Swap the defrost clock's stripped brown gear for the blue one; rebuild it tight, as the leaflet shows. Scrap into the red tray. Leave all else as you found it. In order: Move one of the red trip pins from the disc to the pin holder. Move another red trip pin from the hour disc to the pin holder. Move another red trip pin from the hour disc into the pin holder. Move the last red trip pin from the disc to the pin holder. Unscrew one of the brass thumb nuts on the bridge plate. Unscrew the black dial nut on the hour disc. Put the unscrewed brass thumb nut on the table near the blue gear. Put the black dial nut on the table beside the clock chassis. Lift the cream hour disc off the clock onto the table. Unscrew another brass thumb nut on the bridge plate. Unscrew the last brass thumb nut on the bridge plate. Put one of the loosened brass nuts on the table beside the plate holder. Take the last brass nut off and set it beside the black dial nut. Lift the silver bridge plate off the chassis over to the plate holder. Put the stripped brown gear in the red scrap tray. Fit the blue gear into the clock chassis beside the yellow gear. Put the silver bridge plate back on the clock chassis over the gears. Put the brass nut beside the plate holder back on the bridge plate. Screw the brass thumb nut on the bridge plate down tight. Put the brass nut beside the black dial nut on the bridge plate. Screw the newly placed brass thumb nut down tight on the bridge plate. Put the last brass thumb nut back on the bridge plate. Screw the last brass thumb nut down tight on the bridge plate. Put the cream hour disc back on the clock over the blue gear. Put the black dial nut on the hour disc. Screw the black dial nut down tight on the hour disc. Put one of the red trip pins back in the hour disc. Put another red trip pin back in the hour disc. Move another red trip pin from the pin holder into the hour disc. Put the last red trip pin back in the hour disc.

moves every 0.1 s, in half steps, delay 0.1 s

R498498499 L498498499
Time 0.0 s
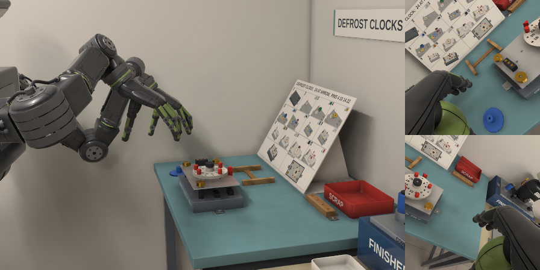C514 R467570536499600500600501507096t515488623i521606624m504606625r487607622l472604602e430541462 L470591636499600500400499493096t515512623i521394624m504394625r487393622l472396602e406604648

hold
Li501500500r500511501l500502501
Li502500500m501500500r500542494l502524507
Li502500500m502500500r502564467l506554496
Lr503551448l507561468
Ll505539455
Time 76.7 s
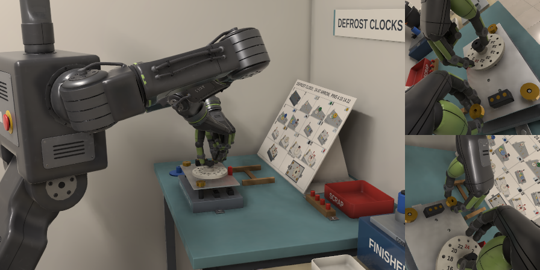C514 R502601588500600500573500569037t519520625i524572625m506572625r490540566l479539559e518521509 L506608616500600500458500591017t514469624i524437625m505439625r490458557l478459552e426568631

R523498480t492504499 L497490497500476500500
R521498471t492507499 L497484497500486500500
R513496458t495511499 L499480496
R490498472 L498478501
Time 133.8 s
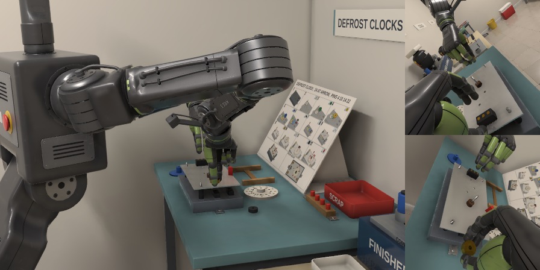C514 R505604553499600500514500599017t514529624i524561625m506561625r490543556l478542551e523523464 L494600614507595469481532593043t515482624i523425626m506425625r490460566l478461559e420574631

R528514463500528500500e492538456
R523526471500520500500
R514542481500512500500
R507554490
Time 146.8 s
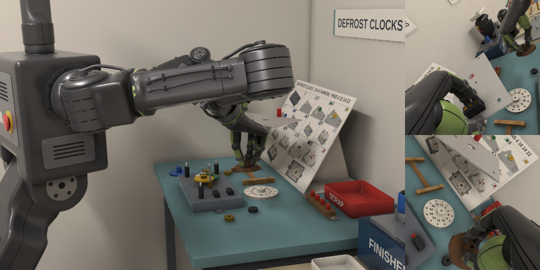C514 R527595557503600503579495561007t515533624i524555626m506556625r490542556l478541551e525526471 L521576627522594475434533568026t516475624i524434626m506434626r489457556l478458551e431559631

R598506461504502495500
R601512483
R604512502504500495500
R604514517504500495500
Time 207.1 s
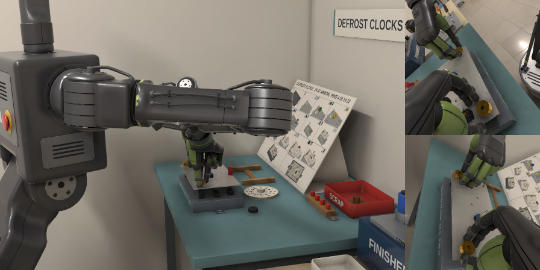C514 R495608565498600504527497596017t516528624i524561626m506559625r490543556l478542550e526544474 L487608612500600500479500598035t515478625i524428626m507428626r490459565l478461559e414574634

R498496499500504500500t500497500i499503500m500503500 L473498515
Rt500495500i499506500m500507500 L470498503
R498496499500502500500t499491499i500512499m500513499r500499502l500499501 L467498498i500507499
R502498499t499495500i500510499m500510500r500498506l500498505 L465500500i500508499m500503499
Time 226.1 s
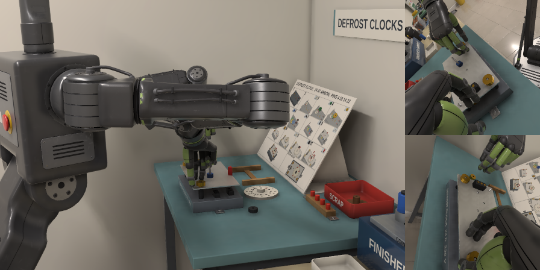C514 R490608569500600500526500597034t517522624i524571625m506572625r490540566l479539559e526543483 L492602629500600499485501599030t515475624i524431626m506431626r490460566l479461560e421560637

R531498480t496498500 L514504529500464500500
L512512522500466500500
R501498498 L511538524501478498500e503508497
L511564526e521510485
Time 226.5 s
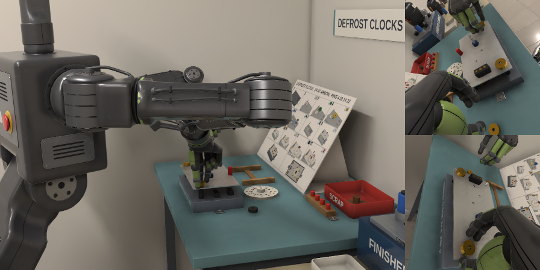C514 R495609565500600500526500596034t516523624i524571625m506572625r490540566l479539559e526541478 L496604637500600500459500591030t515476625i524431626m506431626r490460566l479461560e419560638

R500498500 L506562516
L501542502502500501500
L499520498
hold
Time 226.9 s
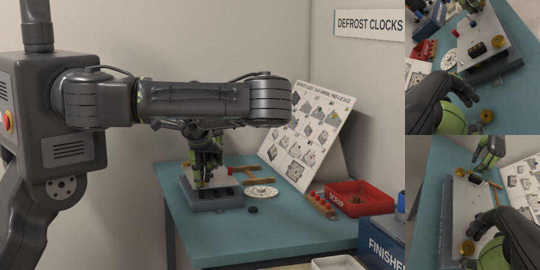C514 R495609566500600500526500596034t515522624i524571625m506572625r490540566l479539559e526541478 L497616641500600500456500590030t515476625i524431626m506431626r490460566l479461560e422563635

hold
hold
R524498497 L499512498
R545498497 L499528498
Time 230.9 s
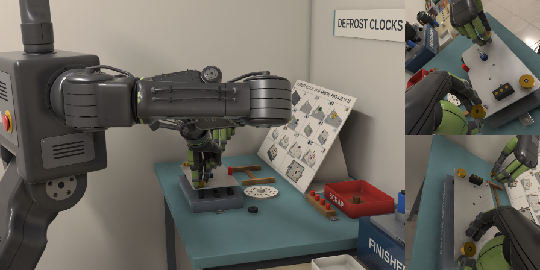C514 R495609565500600500526500596033t517523624i524572625m507572625r490540566l479539559e526541478 L508601618500600500478500598016t515470624i524437626m507441625r489457556l478459551e434558629

L497498495
hold
hold
L492508498496500505500
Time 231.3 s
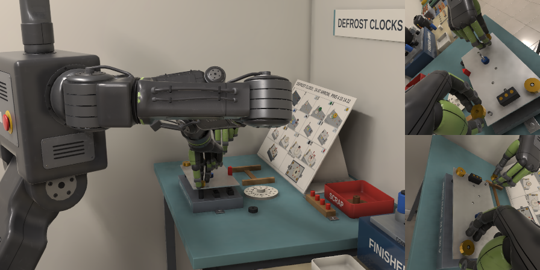C514 R495609565500600500526500596034t515522624i524572625m507572625r490540566l479539559e526541478 L508602617500600500479500598016t515470624i524437626m507441625r489457556l478459551e434558628

L489518497495502511500
L491518495495502509500
L495510496499500504500
L496506499
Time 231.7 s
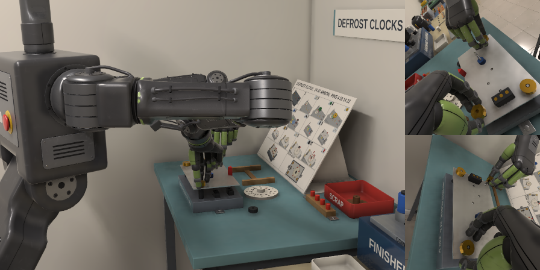C514 R495609565500600500526500596034t515522624i524572625m507572625r490540566l479539559e526540478 L507605616495600497480502598016t515470624i524437626m507441625r489457556l478459551e436559626

L496506501
L496508499
L498508499m499502499
L498504499
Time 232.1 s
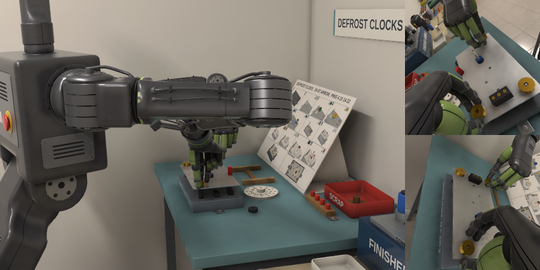C514 R495608565500600500526500596034t515522624i524572625m507572625r490540566l479539559e526540478 L506607616494600497480502598016t515470624i524437626m507441625r489457556l478459551e436560626

L499500498
Lt502485496i498511496m500503499
hold
Lt502482495i498512496
R498502499500498500500t501508499i499497500m499496499r500500499 Lt502481494m500504499
R498502499500496500500t500504500i500496500m500495500r499500500
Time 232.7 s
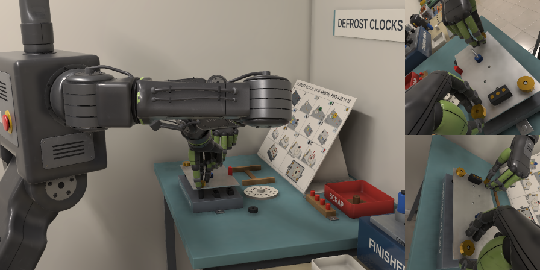C514 R495609565500600500526500597034t515522624i524572625m507572625r490540566l479539559e526541478 L506608616494600497480502598016t515470624i525438626m506441625r489457556l478459551e436560626

R498502499t500504500m500495500 Li497513496
R498500499500502500500t500497500i500496500m500496500r500500501
Rt500498500i500496500m500495500
R498500499500502500500i500496500m500495500
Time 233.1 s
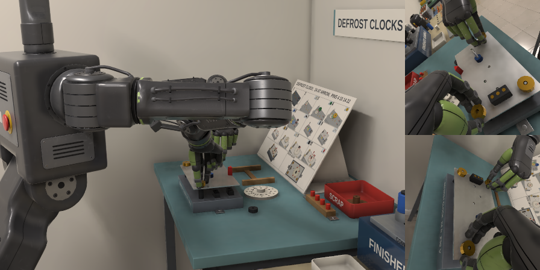C514 R495609566500600500526500597026t515525624i524567625m506566625r490540566l478539559e526541478 L506608616494600497480502598016t515470624i524438626m506441625r489457556l478459551e436560626

R499500498500504500500t500499500i500496500m500496500
Ri500496500m500495500
R499500498500504500500i500495500m500495500
Ri500495500m500501500
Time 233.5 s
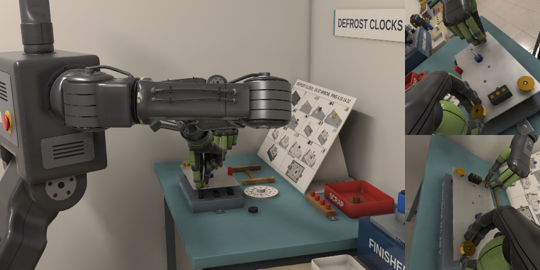C514 R495609566500600500528500596023t515524624i524563625m506561625r490540566l478539559e526541478 L506608616494600497480502598016t515470624i524438626m506441625r489457556l478459551e436560626

Ri500495500m500501500
Rt500505499i499498499m500497498r500500499
Rt501516496i498493497m499490496r500500497l501500498
Rt503527492i497488495m499486494
Rt503530490i497484494m499484493r500500497l501500497
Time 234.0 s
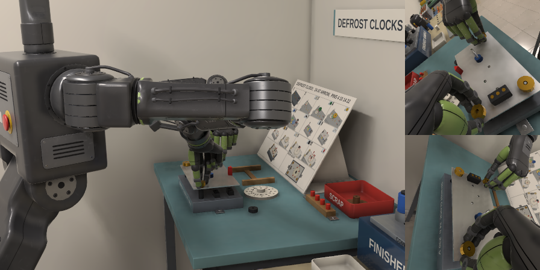C514 R495609566500600500529500596019t515526623i524560625m506560625r490540565l479539559e526541478 L506608616494600497480502598016t515470624i524437626m506441625r489457556l478459551e436560626

R499500498500502500500r500500497
Ri498484494m499484493r500500497l500500498
R499500498500504500500t504529489r500500497l500500498
R497500497500506500500r500500497l500500498
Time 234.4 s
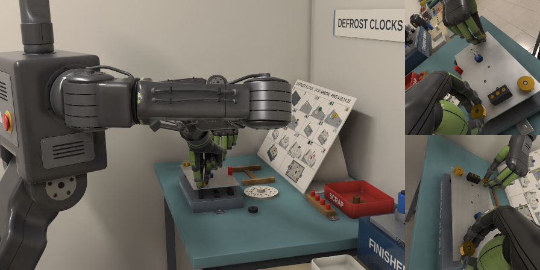C514 R495609566500600500530500596016t514528624i524560625m506558625r490540562l479539556e526541478 L506608616494600497480502598016t515470624i524437626m506441625r489457556l478459551e436560626

R496500499500518500500
R498500499500532500500r500501497l500501498
R498500499500538500500
R498500499500540500500
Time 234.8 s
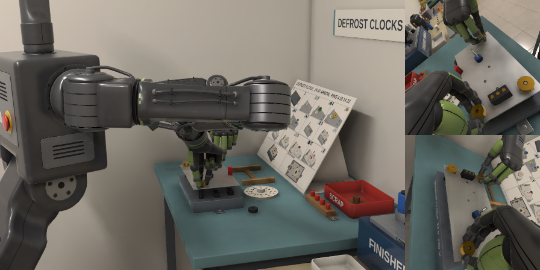C514 R495609566500600500545500589015t512529624i525559625m505557625r490540558l479540553e526544482 L506608616494600497480502598016t515470624i524438626m506441625r489457556l478459551e436560626

R496500499500540500500t508528489r499501499l500501499
R498500499500540500500
R498500499500540500500
R496500499500540500500t511529489m500485492r500502499l500501499 Lt502482494i498513495m500502499
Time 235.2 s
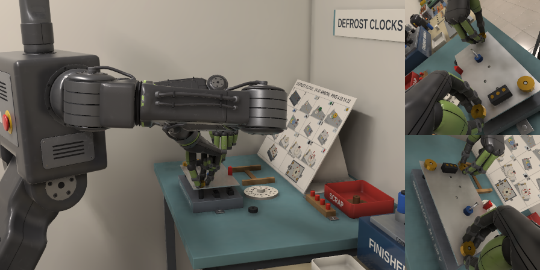C514 R495609566500600500569500572014t510529623i525558625m505558625r490541557l478541552e525547489 L506608616494600497480502598016t515470624i524438626m506441625r489457556l478459551e436560626

R496500501500536500500
R498500501500530500500t513529489
R498500499500522500500
R498500499500514500500
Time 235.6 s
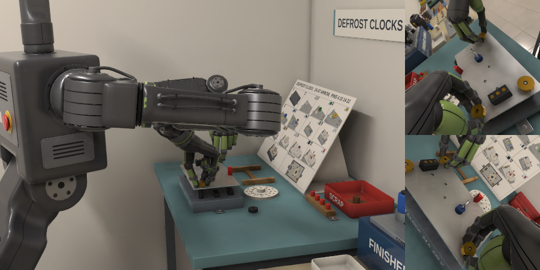C514 R495609566500600500583500556014t510529623i525557625m506559625r490543556l478542551e524549495 L506608616494600497480502598016t515470624i525438626m506441625r489457556l478459551e436560626

R498500499500510500500t514529488i496487494m499482491
R498500499502510501500
R498500499502512501500
R500498500500512500500i496485494m504487493
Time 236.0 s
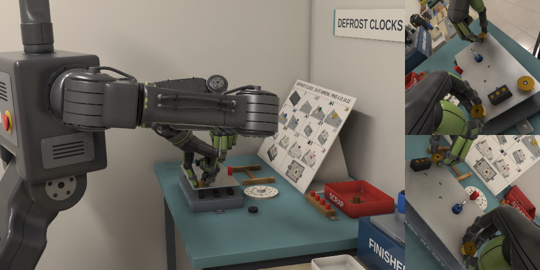C514 R494609565501600500588499548012t511530623i525558625m501555624r490543556l478542551e523550498 L506608616494600497480502598016t514470624i525438626m506441625r489457556l478459551e436560626

R499498502500510500500
R499498502500510500500i496483493
R497498503502510501500
R497500503502510501500e495494515
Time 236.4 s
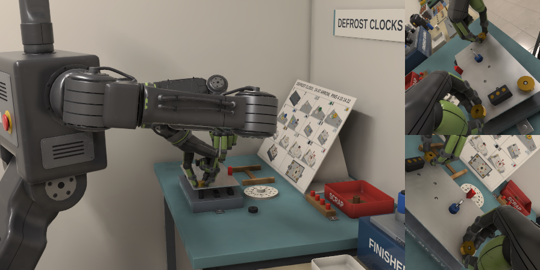C514 R495609565501600499591500542013t512529623i525559625m504557625r490543556l478542551e523551499 L506608616494600497480501598016t514470624i525438626m506441625r489457556l478459551e436560626

R497500503502510501500
R497500503500512500500e497492516
R497500503499518502500t513529488e495486524
R497500503500522500500e493482529
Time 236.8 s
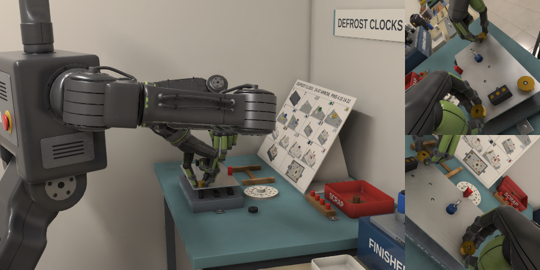C514 R495609565501600500593500536013t512529623i525559625m505557625r490543556l478542551e522550501 L506608616494600497480501598016t514470624i525438626m506441625r489457556l478459551e436560626

R497500503500516500500
hold
Rt515529488i495483492m501485492
R497500503502502501500
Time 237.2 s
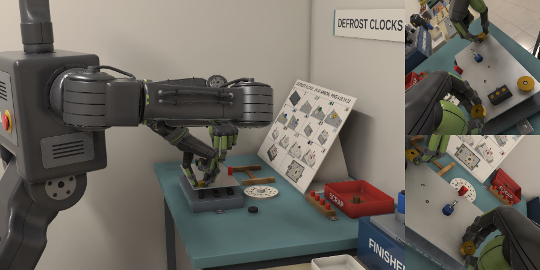C514 R495609565500600499596500526013t512529623i526558625m505557625r490543556l478542551e522547505 L506608616494600497480502598016t514470624i525438626m506441625r489457556l478459551e436560626

hold
R498498501500500500500
hold
Rm496487493
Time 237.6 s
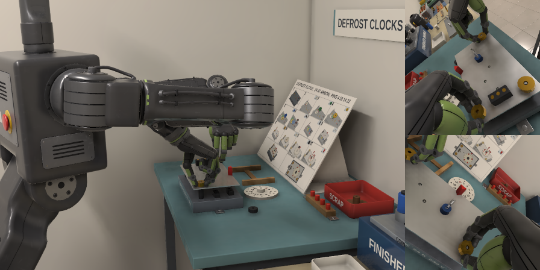C514 R495609564501600499597500526014t515528624i525560625m509556624r490543556l478542551e522547504 L506608616494600497480501598016t514470624i525438626m506441625r489457556l478459551e436560626

hold
R498498499500500500500
hold
Ri495480492m500491495
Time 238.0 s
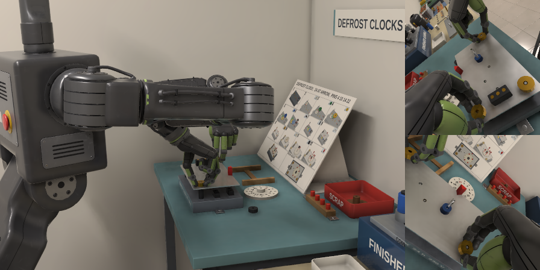C514 R495609564501600498596500526013t516529624i525560625m506552623r490543556l478542551e522547504 L506608616494600497480502598016t514470624i525438626m506441625r489457556l478459551e436560626

hold
Rt510528489i496481492m500494497 Lt503483495
R496498507502500501500t505514496i501490497m499498499 Lt501491498i498506498m500501500
R493500515504500501500t499500500i503500500m500503501e497494511 L498498499500502500500t500501500i500499500m500499500
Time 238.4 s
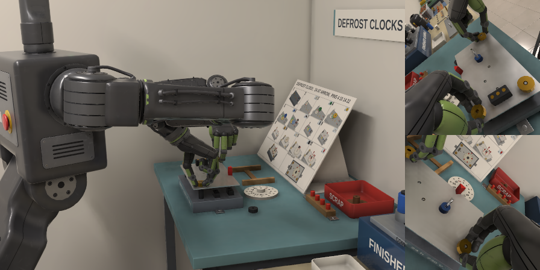C514 R495609563501600498596500526011t517529623i520561625m506550621r490543556l478542551e522547504 L506608616494600497480501598016t514470624i525438626m506441625r489457556l478459551e436560626

R493498517504498501500t499497500i502502500m500505502e495484515 L498496499500504500500t500502500i500497500m500497500
Rt500496500i502504500m500507502e499480510 Lt500504500i500496500m500495500
R493498515502496501500t500491500i501510500m500519503r500499502l500499502 L498498501498504499500t500508500i500490500m500489501r500502502l500501502
R494498513502496501500t500491500i501511500m501524503r500499504 Li500492500m500490501r500501504l500501503
